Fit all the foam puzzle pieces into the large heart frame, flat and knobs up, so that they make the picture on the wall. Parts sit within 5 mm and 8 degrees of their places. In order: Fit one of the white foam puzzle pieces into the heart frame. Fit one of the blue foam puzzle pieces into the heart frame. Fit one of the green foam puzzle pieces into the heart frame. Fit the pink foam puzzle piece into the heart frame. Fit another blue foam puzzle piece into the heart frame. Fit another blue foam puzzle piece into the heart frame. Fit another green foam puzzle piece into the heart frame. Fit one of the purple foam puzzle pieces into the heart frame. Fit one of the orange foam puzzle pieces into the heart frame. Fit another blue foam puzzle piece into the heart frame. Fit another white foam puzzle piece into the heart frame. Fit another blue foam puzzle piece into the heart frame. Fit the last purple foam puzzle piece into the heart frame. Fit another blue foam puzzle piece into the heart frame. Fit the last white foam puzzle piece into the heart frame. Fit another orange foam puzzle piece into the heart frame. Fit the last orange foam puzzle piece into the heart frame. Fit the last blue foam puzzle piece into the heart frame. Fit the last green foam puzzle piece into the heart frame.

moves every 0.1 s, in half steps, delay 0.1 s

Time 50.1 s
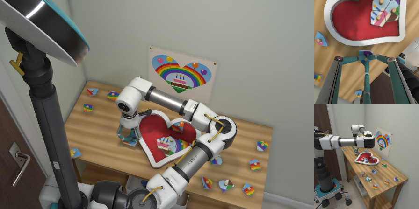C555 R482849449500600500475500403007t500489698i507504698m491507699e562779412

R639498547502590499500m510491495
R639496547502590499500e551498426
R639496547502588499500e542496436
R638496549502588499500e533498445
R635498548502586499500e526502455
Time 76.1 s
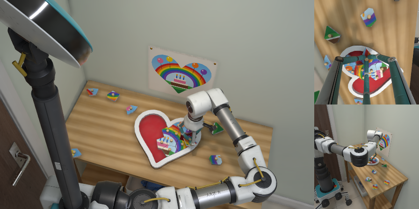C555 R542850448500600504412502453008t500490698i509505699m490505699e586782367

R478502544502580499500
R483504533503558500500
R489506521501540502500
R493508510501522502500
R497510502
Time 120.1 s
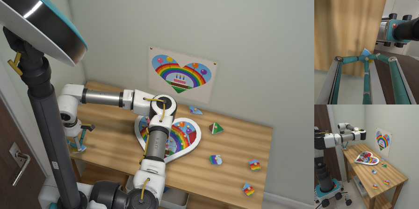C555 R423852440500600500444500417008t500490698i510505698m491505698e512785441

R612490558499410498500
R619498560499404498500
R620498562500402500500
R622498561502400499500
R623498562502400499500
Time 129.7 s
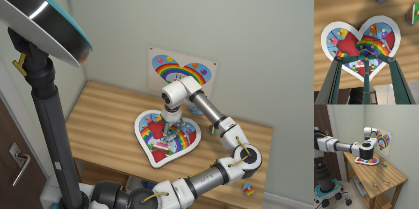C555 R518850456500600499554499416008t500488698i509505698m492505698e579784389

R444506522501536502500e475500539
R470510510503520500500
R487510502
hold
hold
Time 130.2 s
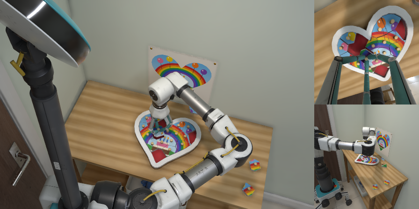C555 R508852460500600500534500406008t500488698i509505698m492505698e572784399

hold
hold
hold
R497508500500498500500
R497518500
R497526500
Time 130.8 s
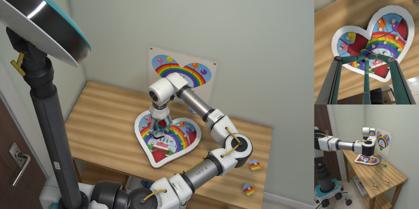C555 R508853461500600500535500406008t500488698i509505698m492505698e573784399

R496524498500498500500
R496522498
R496518498t500505498i494496497m506496497
R497512500t500502499i498498499m502499499
R499506498t500499500i501500500m499500500
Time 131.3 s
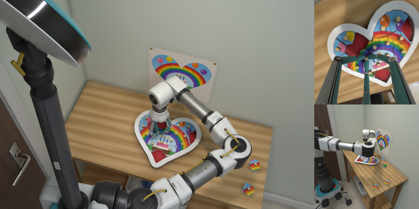C555 R508859461500600500536500407008t500488698i509505698m492505698e572787399

R499502498t500499500i501501500m499501500
Rt500498500i501501500m499501500
Rt500498500i502501500m498501500
hold
Ri502501501m496502501
R497494500t500496501i504503501m495503501
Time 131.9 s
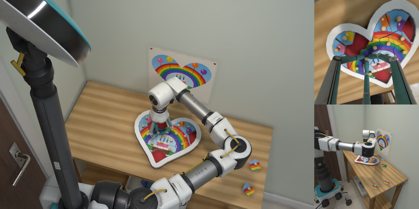C555 R508859461500600500536500407014t500485698i512507698m489506698e572787399

R497480500t500495501i505503501m494503501
R499466498t500499500i501501500m499501500
R512462493t500501500
R530470487i499499500m501499500
R559480478
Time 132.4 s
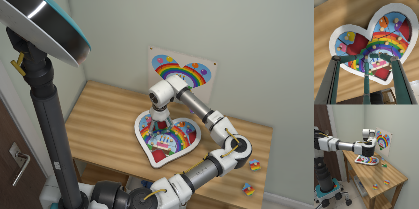C555 R509855461500600500536500407023t500482699i515509699m485509699e573786399

R584486469
R605492460499498498500
R620496454
R628498453
R632496452500498500500
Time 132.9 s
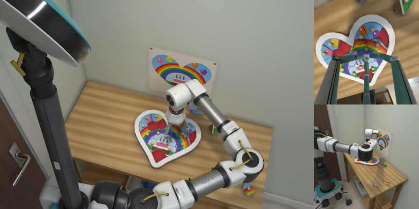C555 R527853454500600500536500407022t500482699i515508699m485509699e581785383

R630496453
R630496454
R630498454499498498500
R630498454
R630498454
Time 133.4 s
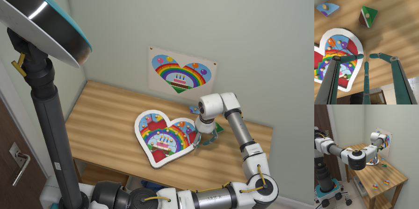C555 R557853443499600500538500407022t500482699i515508699m485509699e588784360

R629496452502498499500
R629496452
R630496453
R630498453499498498500
R629498455
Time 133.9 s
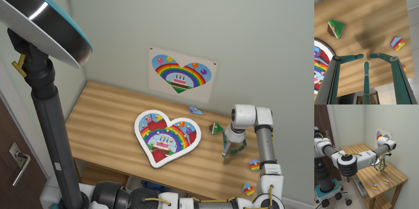C555 R586853433499600500539501408022t500482699i515508699m485509699e588783343

R616500457
R599502462
R574506471500498497500
R548508481
R524508489
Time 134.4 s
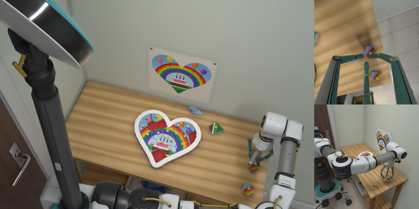C555 R611854424499600500540500408022t500482699i515508699m485509699e588782337

R508508494
R500506497
R497502500
hold
hold
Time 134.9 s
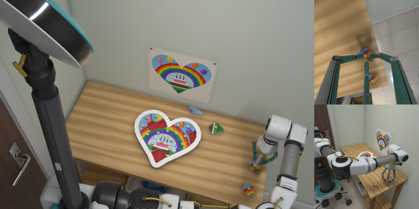C555 R615856423500600500540500408022t500482699i515508699m485509699e588782337

hold
R495510504t500501500i499500500m501500500
R493524508t500504499i495497499m505497499
R495530506t500501500i499499500m502499500
R497526502t500504500i497498500m504498500
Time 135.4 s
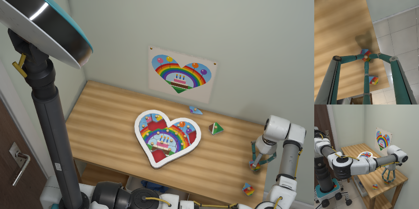C555 R614859424500600499540499408016t500485699i512507699m488507699e588783338

R497514500t500503501i497499501m503498501
Rt500504500m504498500
Rt500501500i500501500m501500500
Rt500504499i495497498m505497498
Rt500507497i490493495m510494495
R496494498i490494496m510494496
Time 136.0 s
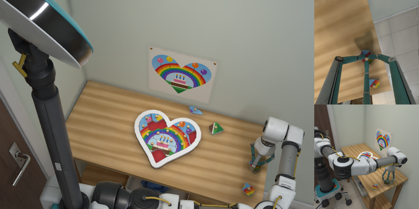C555 R614862424500600500540500408010t500488699i510506699m491506699e588783338

R496476498
R494454499
R484442505t500507498
R464442512
R434454525500498500500i490495496m509494496
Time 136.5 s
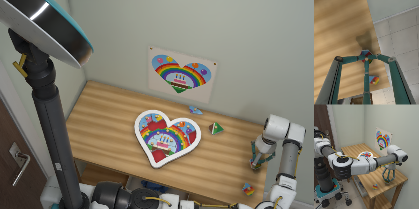C555 R613856424500600500540500408008t500489698i509505699m492505699e588783338

R408466537
R382480547500496500500i490494496m510493496
R369488552500496500500t500508498
R360496554498496501500
R358498555500496503500
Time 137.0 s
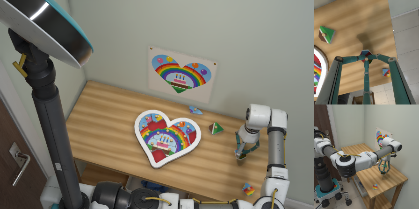C555 R594850433501600500542500409008t500489699i509505699m492505699e588783344

R357498556500496503500e496508574
R357496556501496502500
R357496556500496500500
R358496555500496500500
R358498555500494500500
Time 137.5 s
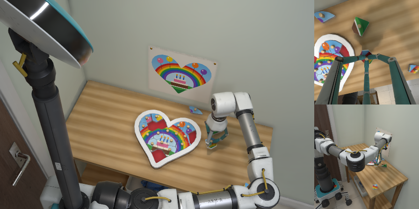C555 R563849446500600500545500411007t500489699i509505699m492505699e587785361

R358498555
R358498555501496502500
R358498558501496502500e454506608
R358496555501496502500
R360496554501496502500
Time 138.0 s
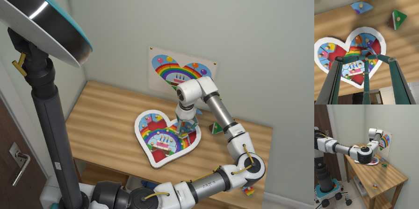C555 R532850459500600500548500412007t500489699i509505699m492505699e580788385

R372500550501496502500
R390502544500496500500
R417504530
R445506520
R472510509
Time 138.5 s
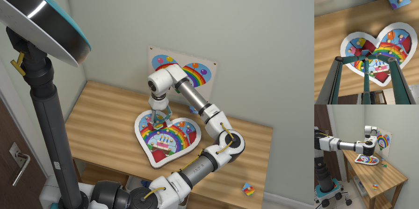C555 R506850470500600499550499414007t500489699i509505699m492505699e567789407

R488510501
R497508500
R499502498
hold
hold
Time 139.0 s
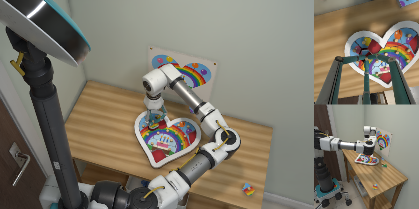C555 R502852472500600500550500414007t500489699i509505699m492505699e565790409

R496506501
R494516502500502500500
R494524502
R496524498
R498522497
R498518497t500506497i493495497m507495497
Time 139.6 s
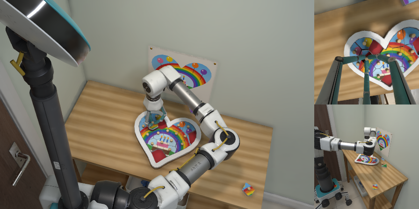C555 R502856472500600499550500413007t500489699i509505699m492505699e564792409

R497512500t500502499i498498499m502498499
R497506500t500499500i501500500m499500500
Rt500499500i501501500m499501500
Rt500498500i501501500m498501500
R499498498t500498500i502501500m498501500
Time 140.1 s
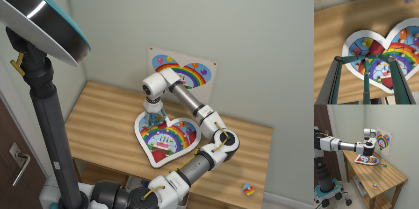C555 R502859472500600500550500413011t500487699i510506699m490506699e564793409

Rt500497500i503502500m497502500
Rm497502500
R499494498t500497500i503502500m496502500
R499482498t500496501i504502501m495503501
R500466497t500499501i501500501m499501501
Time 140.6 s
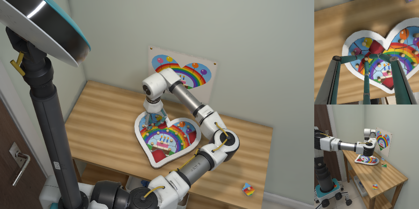C555 R502859472500600500550500413019t500484699i514508699m486508699e564793409

R509464488
R523470477
R550482460
R570486444
R591492428
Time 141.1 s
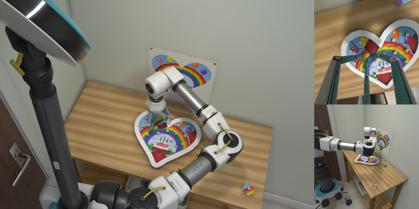C555 R506853469500600500550500413022t500482700i515508700m485509700e568791405

R604494418500502500500
R611498415e569486372
R612498412
R612496412
R610496414
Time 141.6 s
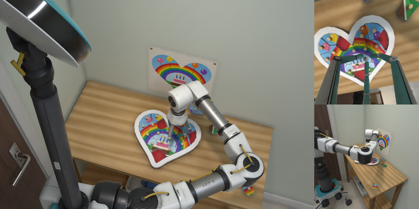C555 R529853452500600500549501413022t500483700i515508700m485509700e582788380

R610496414
R610498414
R612498412
R613496414
R612496412
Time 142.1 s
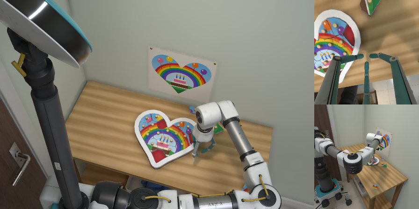C555 R554853432499600500549500413022t500483700i515508700m485509700e588785350

R612496412
R612498412
R612498412e481482399
R611498415e477484404
R609498415500502500500
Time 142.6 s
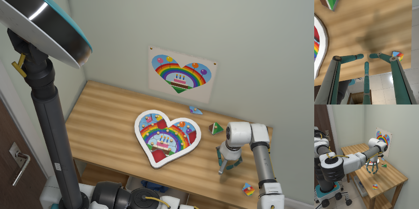C555 R579853413499600500549500413022t500483700i515508700m485509700e586779324

R601500421
R586502432
R562506450
R542508466
R519510483500500497500
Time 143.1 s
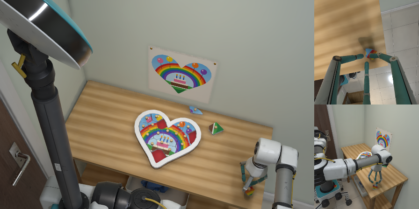C555 R600854397499600500548500412022t500483700i515508700m485509700e581776309

R507510492
hold
hold
hold
R498512504t500501500i499500500m501499500
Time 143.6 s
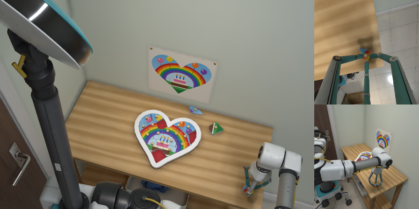C555 R603856394500600500548500412022t500483700i515508700m485509700e580775308

R496526508t500503500i497498500m503498500
R496532508t500504499i495497498m505497498
R497526502t500508497i490494496m510494496
R497514500t500504500i496498500m504498500
Rt500498501i503502502m497501502
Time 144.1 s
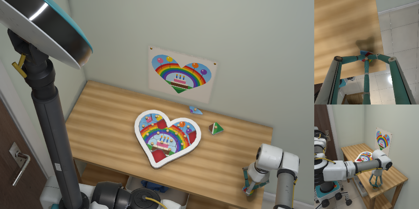C555 R603861396500600500548500412008t500488698i509505698m491505698e581776310

Rt500501499i498499499m502498499
Rt500506497i491495496m508495496
Rt500510497i488493495m512493495
R499492498
R499476498i490494497
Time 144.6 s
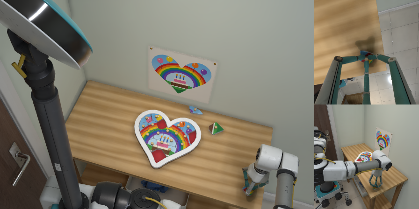C555 R603862396500600500548500412008t500489698i508505698m491505698e581776310

R496456501e500506500
R484442509500502500500i490493496e503510508
R470442523500504500500
R447452543500506500500
R425466560500510500500
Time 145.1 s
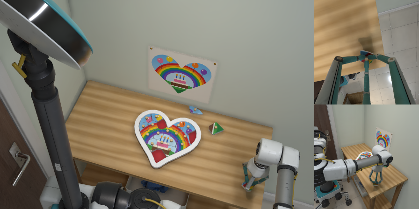C555 R600853398500600500547500412007t500489698i508505699m492505698e581777310

R405480577500512500500
R393490587498514501500
R387496593498516501500
R385498593498516501500
R384498596500516500500
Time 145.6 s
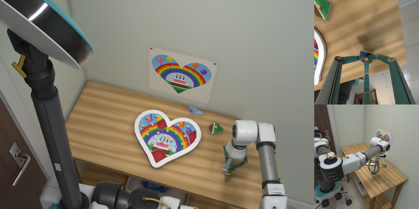C555 R579850416500600499538499407007t500489698i508505699m492505698e586779326

R383498594502516499500
R384496596503516500500
R385496593501516502500e493520629
R385496593501516502500
R386498594500516500500
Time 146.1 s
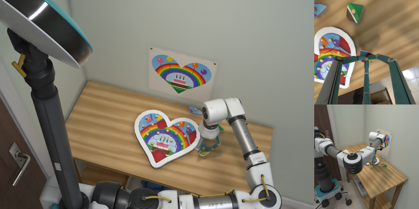C555 R554850438500600500526500403007t500489698i508505699m492505698e588785353

R385498593502516499500
R385498593502516499500
R383496594503514500500m510494497
R386496592501514502500e442506622
R396500584500514500500
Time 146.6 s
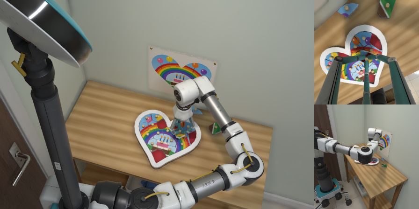C555 R530850460500600500514500401007t500489698i508505699m492505699e580789384

R411502571502512499500
R434504552502510499500
R455506534503506500500
R478508517
R489510506
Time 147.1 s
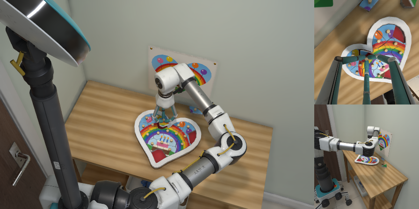C555 R514851473500600500507500400007t500489698i508505699m492505699e569789404

hold
hold
hold
R494508499500494500500
R493518500500488500500
R493526500
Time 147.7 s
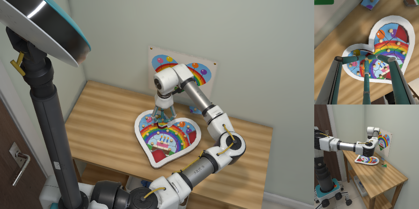C555 R513852474500600500507500400007t500489698i508505699m492505699e568790405

R497526500
R499522498
R499518498t500506498i492494497m507495497
R497512500t500502499i497498499m503498499
R496508498t500499500i501500500m499500500
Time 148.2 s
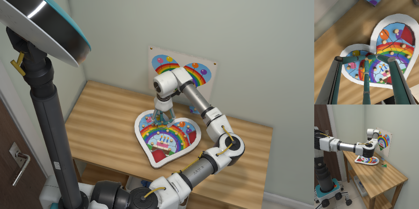C555 R513858474500600500512500401007t500489698i508505699m492505699e568793405

Rt500499500i501501500m499501500
R498500497t500499500i502501500m498501500
Rt500498500i502501500m498501500
R499498498t500497500i502501500m498502500
Rt500498500i503502500m497502500
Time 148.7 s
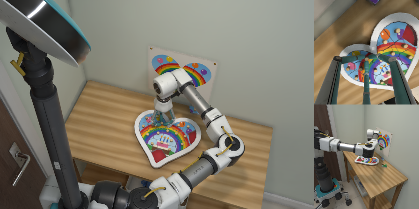C555 R513860474500600500512500401013t500486699i511507699m489506699e568793404

R499494498m497502500
R499480498t500496500i505503500m495503500
R499466498500498500500t500499500i501500500m498501500
R503462500502488499500t500500501
R508468504503476498500t500501501
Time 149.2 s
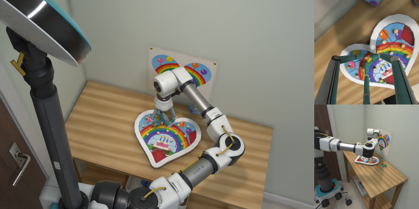C555 R513856474500600500513500401023t500482699i515509699m484509699e568792405

R519478508505456496500
R530486513505438496500i501500501
R539492515506420495500
R545496519510410493500
R547496519510404490500
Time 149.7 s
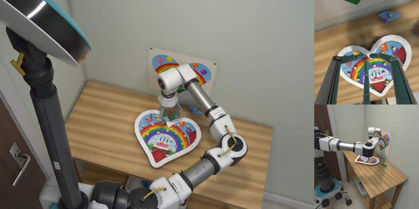C555 R519853477501600504552503415022t500483700i515508700m485509699e570790403

R547496519509402488500
R547498519508402487500
R546498520508402487500
R547498519508402484500e518490474
R547498519507402482500
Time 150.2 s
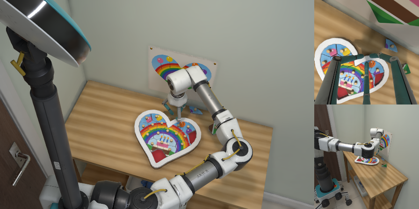C555 R530853482504599512596500473022t500483700i516508700m485509699e573789398

R547498519507402480500
R547498519505402481500
R547498519506404478500
R547498519505404476500
R546498520505404474500
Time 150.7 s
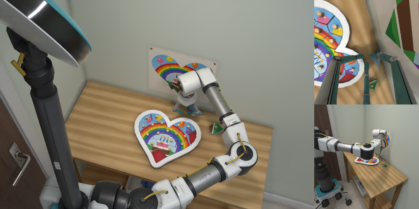C555 R541853487506598521588485545022t500483700i516508700m485509699e576787393

R547498519504406472500
R542500516502414473500
R535504513502426476500
R526508511502444483500
R516510508502462489500
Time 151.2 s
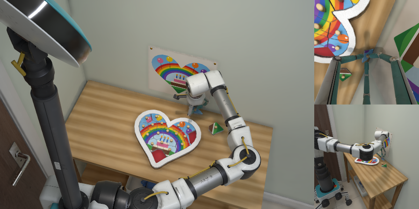C555 R551854492509596528539471587022t500483700i516508700m485509699e578787389

R508510504502480493500
R502510503
hold
R497502500
hold
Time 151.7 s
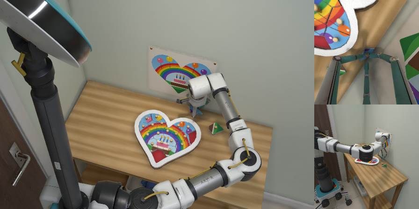C555 R553856493509595530526469591022t500483700i516508700m485509699e579787388

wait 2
R494510505t500502499i497499499
R493520510t500506498i492496497m506496498
R494526512t500502500i498499500m501499500
R496522508t500498501
R498512501t500502499i496498499m503498499
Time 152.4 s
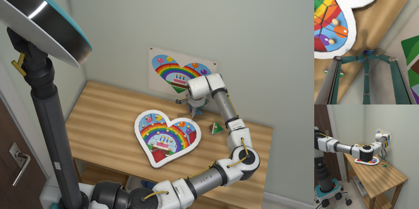C555 R553859495509595530527469591013t500487698i510506698m488507698e578789390

R499504496497500500500t500501500i499500500m500500501
R499500488496500501500t500501500i498499499m501500500
R499498483492500503500t500504499i495497498m505497498
R502498476489500506500t500508498i489494496m511494496
R504498472485500507500t500506498i492495497m508495497
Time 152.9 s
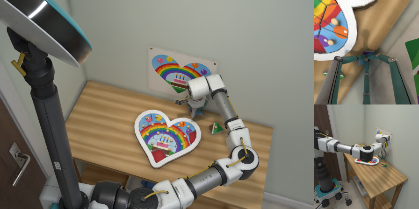C555 R553861494508596527527471592010t500488698i509505698m489506698e578789390

R502498473483500508500t500504499m507496498
R499498473483500508500t500503499i494496498m506497498e498494507
R500498480486500505500i494497498
R501496484491500504500t500502500i495498499m505497499
R498496491m504497499
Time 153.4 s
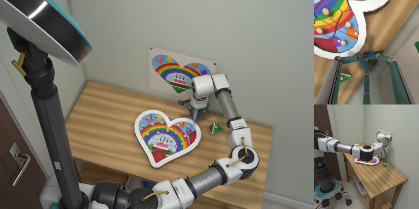C555 R553862487503599516528483595008t500489698i508504698m490506698e578788390

Ri495498499
Rt500501499i497499499m502499499
Rt500500499i498500499
Rt500499500i499500500m501500500
Rt500501500i497499499m503499499
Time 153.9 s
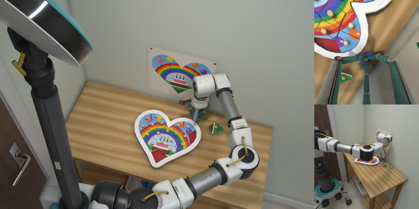C555 R553862486502599514528486595009t500488698i508505699m489506698e578788390

Rt500506498i492496497m508496497
R499494498t500507497i490495496m510495496
R498476497t500507498i490494496m510494497
R498456494
R495442486500510500500
